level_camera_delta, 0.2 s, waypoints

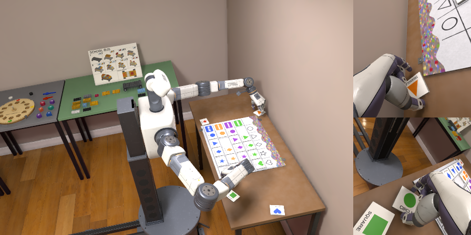R 130 1456 1182, 0 100 0, -67 0 75, 35, tips 15 12 124, 15 80 126, 6 44 71, -10 41 63, -21 40 57. L 413 1447 1789, 11 99 7, -53 0 84, 49, tips 15 -3 125, 15 -91 125, 6 -43 74, -10 -40 66, -22 -39 59. Base. Camera 1474, -7 63 78, 99 11 0

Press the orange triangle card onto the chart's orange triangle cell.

R504483507500509500496t500503500i500498500m500500500r500500501l500500500 L500500500500500500499i500500500m500500500r500500500l500500500 B500500500
